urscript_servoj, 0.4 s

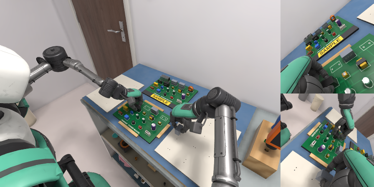R joints 95 66 -73 90 119 -83 -67, 525 -275 82, 0 -1 -100, 0 100 -1, 4, tips 15 34 124, 15 62 125, 7 45 63, -10 42 56, -22 41 51. L joints 112 21 -100 109 54 -81 94, 527 -36 44, 4 0 -100, -100 0 -4, 2, tips 16 -36 123, 16 -61 125, 6 -45 64, -10 -43 56, -22 -42 52. Torso joints 136. Base. Camera 216 -425 551, 51 57 -64, 69 -72 -10
servoj([1.6595, 1.1551, -1.2788, 1.5706, 2.0775, -1.4405, -1.1736]) # right
rq_move(244) # right
set_thumb([0.015, 0.034, 0.124]) # right
set_index([0.015, 0.062, 0.125]) # right
set_middle([0.007, 0.045, 0.063]) # right
set_ring([-0.010, 0.042, 0.056]) # right
set_little([-0.022, 0.041, 0.051]) # right
servoj([1.9600, 0.3728, -1.7489, 1.9014, 0.9347, -1.4125, 1.6329]) # left
rq_move(250) # left
set_thumb([0.016, -0.036, 0.123]) # left
set_index([0.016, -0.061, 0.125]) # left
set_middle([0.006, -0.045, 0.064]) # left
set_ring([-0.010, -0.043, 0.056]) # left
set_little([-0.022, -0.042, 0.052]) # left
set_torso([0.136])
set_base([0.000, 0.000, 0.0000])

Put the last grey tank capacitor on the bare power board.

servoj([1.6622, 1.1487, -1.2784, 1.5610, 2.0773, -1.4450, -1.1747]) # right
rq_move(255) # right
set_thumb([0.016, 0.047, 0.120]) # right
set_index([0.017, 0.051, 0.122]) # right
set_ring([-0.011, 0.043, 0.056]) # right
set_little([-0.021, 0.041, 0.051]) # right
servoj([1.9406, 0.3705, -1.7664, 1.8951, 0.9199, -1.4013, 1.6380]) # left
rq_move(255) # left
set_thumb([0.020, -0.070, 0.106]) # left
set_index([0.023, -0.026, 0.106]) # left
set_middle([0.007, -0.045, 0.063]) # left
set_ring([-0.011, -0.043, 0.056]) # left
set_little([-0.022, -0.042, 0.051]) # left
set_torso([0.135])
